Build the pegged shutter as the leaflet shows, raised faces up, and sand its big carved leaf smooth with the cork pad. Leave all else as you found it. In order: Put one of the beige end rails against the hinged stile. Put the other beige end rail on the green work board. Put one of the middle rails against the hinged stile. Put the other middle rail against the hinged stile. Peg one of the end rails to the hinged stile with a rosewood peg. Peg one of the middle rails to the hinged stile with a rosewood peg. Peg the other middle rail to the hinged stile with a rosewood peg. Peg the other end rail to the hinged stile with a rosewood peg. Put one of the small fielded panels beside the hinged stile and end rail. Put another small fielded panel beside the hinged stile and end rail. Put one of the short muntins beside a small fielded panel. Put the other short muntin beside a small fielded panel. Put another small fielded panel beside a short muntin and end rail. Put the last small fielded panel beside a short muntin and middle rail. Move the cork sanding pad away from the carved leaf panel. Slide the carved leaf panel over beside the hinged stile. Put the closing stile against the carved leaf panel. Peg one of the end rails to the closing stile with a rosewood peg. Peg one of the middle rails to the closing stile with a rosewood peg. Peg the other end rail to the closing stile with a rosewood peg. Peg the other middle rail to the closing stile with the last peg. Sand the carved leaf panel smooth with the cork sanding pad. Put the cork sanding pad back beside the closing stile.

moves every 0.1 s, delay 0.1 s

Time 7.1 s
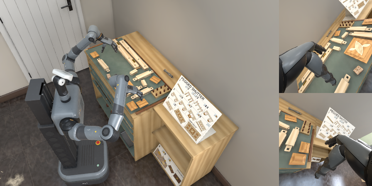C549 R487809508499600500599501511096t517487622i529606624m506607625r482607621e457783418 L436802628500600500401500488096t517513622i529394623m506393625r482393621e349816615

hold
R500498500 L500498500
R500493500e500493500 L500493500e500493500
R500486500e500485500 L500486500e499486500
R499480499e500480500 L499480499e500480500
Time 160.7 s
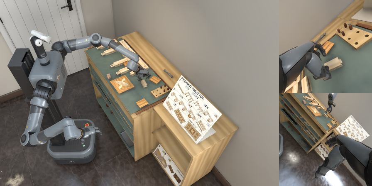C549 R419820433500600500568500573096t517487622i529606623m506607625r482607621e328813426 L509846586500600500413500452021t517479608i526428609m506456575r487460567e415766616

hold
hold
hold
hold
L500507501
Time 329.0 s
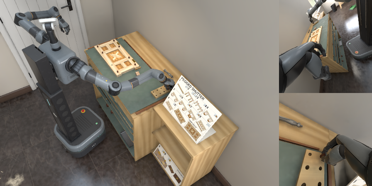C549 R560851564499600500598501518000t516536624i524556625m506544573r487541565e455800521 L320820718500600500417500556020t517479607i526428609m506456575r487460567e257750665

Rt503514496m500500497r500500497
Rm500500497r500500497
R500495500m500500497r500500497
R500486500
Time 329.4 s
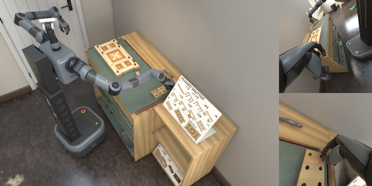C549 R560851564499600500598501518000t515537623i524556625m506544569r487541561e455800521 L320820718500600500417500556020t517479607i526428609m506456575r487460567e257750665

R497476501500499500500m500500497r500501497
R493470504500498500500
R483475510499494500500m500500497r500501498
R468488520500488500500
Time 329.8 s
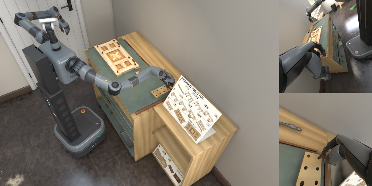C549 R559842565499600500598501519000t515537624i524556625m506544566r487542558e455797519 L320820718500600500417500556020t517479607i526428609m506456575r487460567e257750665

R457497527500484500500e487491474
R454500530500483501500
R454500530500483501500t505513496m500501499r500501499
R454500530500483501500
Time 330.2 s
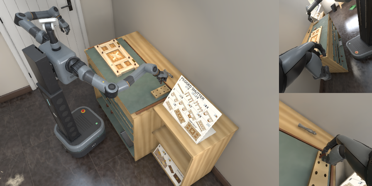C549 R543839575500600499592500539000t515537624i524556625m506544564r487542557e450793509 L320820718500600499417500556020t517479607i526428609m506456575r487460567e257750665

R454501530500483501500
R454501530501483501500
R454501529501483501500
R454500529500483500500
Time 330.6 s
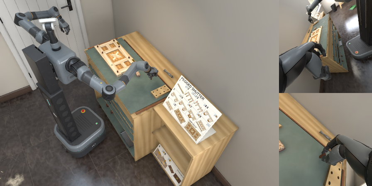C549 R523839588500600499580501560000t516537624i524556625m506545563r486543556e446792503 L320820718500600499417500556020t517479607i526428609m506456575r487460567e257750665

R455500529500483500500
R454500530500482501500e500497499
R454501530500483501500
R455500529501483500500
